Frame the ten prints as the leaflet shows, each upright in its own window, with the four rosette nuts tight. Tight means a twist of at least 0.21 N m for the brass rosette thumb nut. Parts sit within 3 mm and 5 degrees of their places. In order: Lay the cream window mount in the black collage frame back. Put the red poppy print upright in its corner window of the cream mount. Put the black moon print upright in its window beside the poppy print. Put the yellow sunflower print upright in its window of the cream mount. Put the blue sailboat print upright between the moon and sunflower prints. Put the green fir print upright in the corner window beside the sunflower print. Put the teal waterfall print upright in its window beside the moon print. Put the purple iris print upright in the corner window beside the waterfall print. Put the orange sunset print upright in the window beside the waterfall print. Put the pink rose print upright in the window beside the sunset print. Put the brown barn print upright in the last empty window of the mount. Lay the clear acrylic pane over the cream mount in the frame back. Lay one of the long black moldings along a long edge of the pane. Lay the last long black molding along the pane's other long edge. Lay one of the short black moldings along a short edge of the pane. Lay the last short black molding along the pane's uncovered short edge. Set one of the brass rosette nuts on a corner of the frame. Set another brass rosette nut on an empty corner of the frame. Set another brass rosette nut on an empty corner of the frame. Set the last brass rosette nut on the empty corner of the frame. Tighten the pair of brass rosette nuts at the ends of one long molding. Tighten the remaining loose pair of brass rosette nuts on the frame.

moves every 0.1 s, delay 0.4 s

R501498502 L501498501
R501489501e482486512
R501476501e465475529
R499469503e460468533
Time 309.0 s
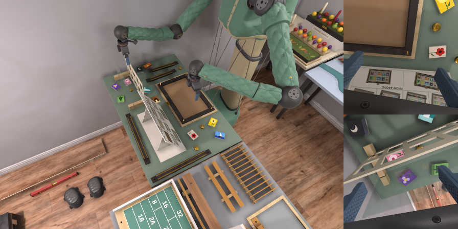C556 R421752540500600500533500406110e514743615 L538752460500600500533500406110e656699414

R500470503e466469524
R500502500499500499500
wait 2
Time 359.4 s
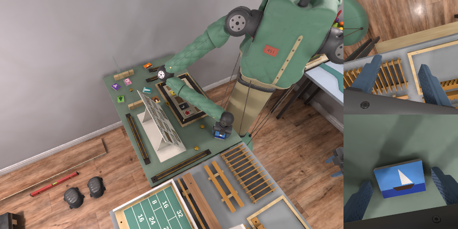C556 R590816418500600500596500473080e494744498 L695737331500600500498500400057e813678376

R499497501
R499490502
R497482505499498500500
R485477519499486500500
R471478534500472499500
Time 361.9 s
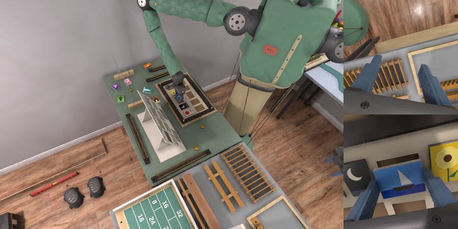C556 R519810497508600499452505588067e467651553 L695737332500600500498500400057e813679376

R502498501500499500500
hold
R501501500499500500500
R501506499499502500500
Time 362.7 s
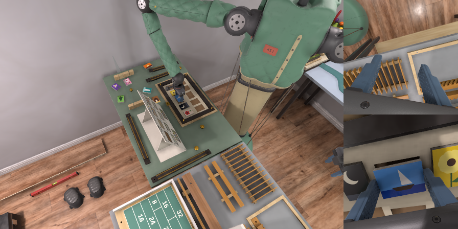C556 R520812497508600499452505587067e467654552 L695737332500600500498500400057e813679376

R501502501501500508500
R502501500
R503500500
hold
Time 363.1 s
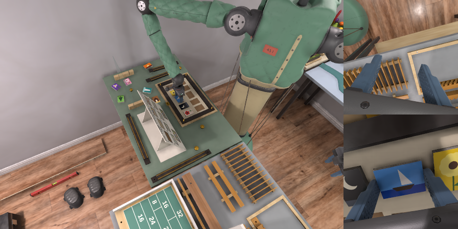C556 R519814497504600499453502588067e467657550 L695737332500600500498500400057e813679376

R501499501500500501500
hold
hold
hold
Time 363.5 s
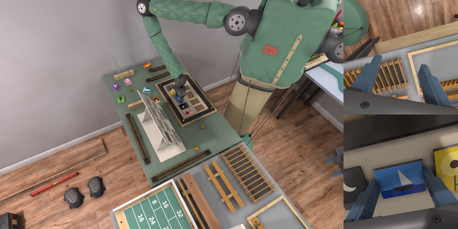C556 R519815497500600500453500588067e466659550 L695737331500600500498500400057e813679376

hold
R501499500
R502499500
R502499500
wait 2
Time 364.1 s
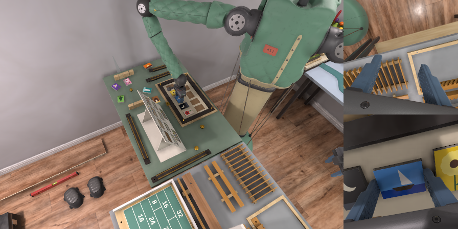C556 R519815497499600500453500588067e466659550 L695737332500600500498500400057e813679376

R501499500500500500510
R501499500500500500507
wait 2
R500495501
R500486501
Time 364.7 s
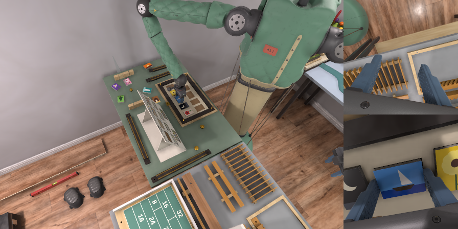C556 R520815497499600500453500588067e466659550 L695737332500600500498500400057e813679376

R495473501
R485460501500501499500
R471455501500502498518e511449523
R456456501500503498500
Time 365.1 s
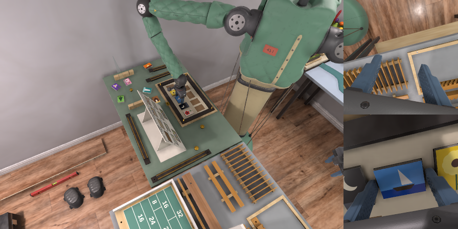C556 R520814497499600500453500588074e466659550 L695737331500600500498500400057e813679376

R450462501500504497500
R446462502501504497500
R445463501501504497500
R446464501501504497500e512464507
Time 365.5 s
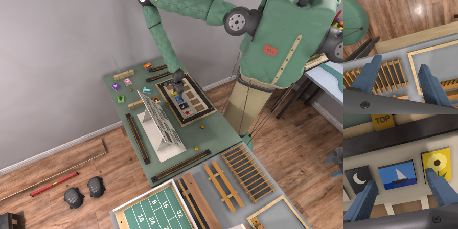C556 R513800497501600501454500589074e469643556 L695737332500600500498500400057e813679376

R445462501500504498500e513468507
R447462502500504498500e513474508
R446461502501504497500e512480509
R448463501501503497500
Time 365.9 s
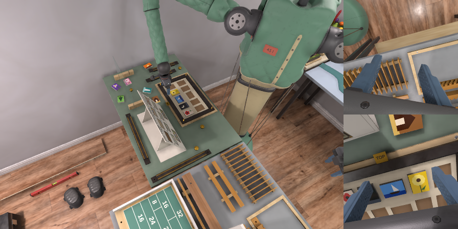C556 R487782497505600502460501592092e477619563 L695737332500600500498500400057e813679376

R446464501501503497500
R446466502501504497500
R445468501501504498500
R443470501501504498500
